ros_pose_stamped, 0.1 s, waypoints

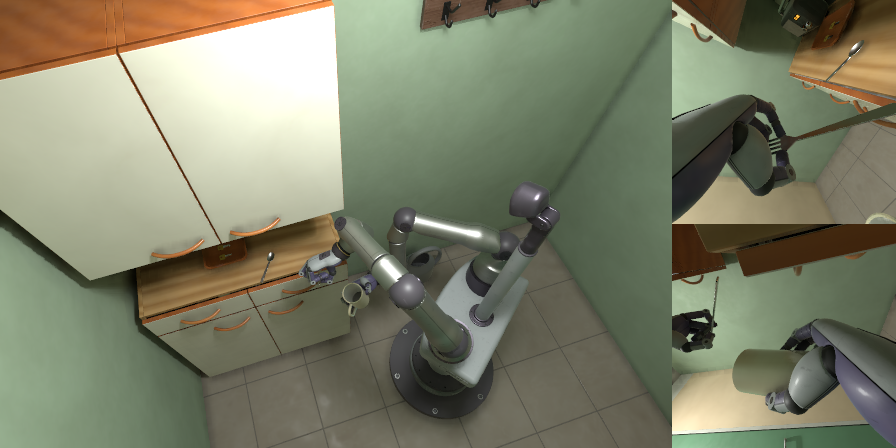R 385 219 875, -40 61 68, 62 73 -29, 64, tips 17 13 137, 26 94 138, 6 93 138, -15 87 134. L 483 318 1043, -17 47 -86, -78 -60 -17, 0, tips 16 -34 113, 25 -68 114, 6 -32 79, -11 -28 70. Camera 32 741 2414, 33 -41 -85, -82 -58 -4
right_pose: {position: {x: 0.3851, y: 0.2187, z: 0.8747}, orientation: {x: -0.258, y: -0.306, z: -0.261, w: 0.879}}
right_gripper: {position: 0.0638}
right_thumb: {thumb_x: 0.0165, thumb_y: 0.0132, thumb_z: 0.1366}
right_index: {index_x: 0.0264, index_y: 0.0936, index_z: 0.1377}
right_middle: {middle_x: 0.0055, middle_y: 0.0934, middle_z: 0.1381}
right_ring: {ring_x: -0.0150, ring_y: 0.0873, ring_z: 0.1339}
left_pose: {position: {x: 0.4828, y: 0.3184, z: 1.0432}, orientation: {x: -0.876, y: 0.406, z: 0.184, w: 0.184}}
left_gripper: {position: 0.0000}
left_thumb: {thumb_x: 0.0163, thumb_y: -0.0343, thumb_z: 0.1125}
left_index: {index_x: 0.0246, index_y: -0.0676, index_z: 0.1141}
left_middle: {middle_x: 0.0055, middle_y: -0.0315, middle_z: 0.0787}
left_ring: {ring_x: -0.0110, ring_y: -0.0276, ring_z: 0.0705}

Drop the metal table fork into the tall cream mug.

right_pose: {position: {x: 0.3850, y: 0.2189, z: 0.8749}, orientation: {x: -0.259, y: -0.307, z: -0.260, w: 0.878}}
right_gripper: {position: 0.0488}
right_thumb: {thumb_x: 0.0180, thumb_y: 0.0344, thumb_z: 0.1336}
right_index: {index_x: 0.0254, index_y: 0.0801, index_z: 0.1372}
right_middle: {middle_x: 0.0050, middle_y: 0.0860, middle_z: 0.1370}
right_ring: {ring_x: -0.0151, ring_y: 0.0852, ring_z: 0.1339}
left_pose: {position: {x: 0.4607, y: 0.3175, z: 1.0633}, orientation: {x: -0.846, y: 0.423, z: 0.233, w: 0.225}}
left_thumb: {thumb_x: 0.0189, thumb_y: -0.0435, thumb_z: 0.1090}
left_index: {index_x: 0.0236, index_y: -0.0569, index_z: 0.1074}
left_middle: {middle_x: 0.0055, middle_y: -0.0315, middle_z: 0.0786}
left_ring: {ring_x: -0.0110, ring_y: -0.0276, ring_z: 0.0703}
